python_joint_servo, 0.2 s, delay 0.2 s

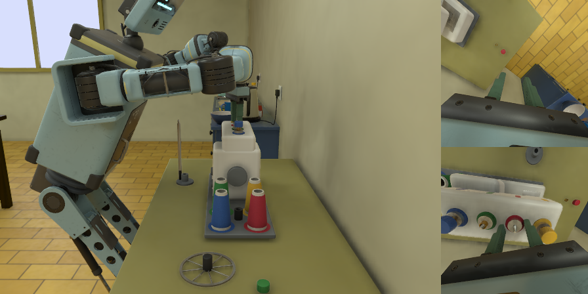R joints 123 8 -87 90 -83 94 -118, 465 29 268, 0 0 -100, -34 94 0, 40. L joints 133 76 -82 116 -75 111 -111, 394 397 346, -1 1 -100, -44 90 1, 37. Torso joints 414. Base. Camera 395 -1240 517, 1 96 -27, 100 -1 0
right.servo_j([2.147, 0.144, -1.512, 1.570, -1.453, 1.647, -2.054])
right.gripper.move(0.040)
left.servo_j([2.315, 1.328, -1.426, 2.019, -1.311, 1.930, -1.938])
left.gripper.move(0.037)
torso.move(0.414)
base.move(0.000, 0.000, 0.000)

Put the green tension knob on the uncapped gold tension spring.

right.servo_j([2.194, 0.215, -1.473, 1.512, -1.412, 1.711, -2.085])
right.gripper.move(0.041)
left.servo_j([2.315, 1.326, -1.426, 2.018, -1.311, 1.930, -1.937])
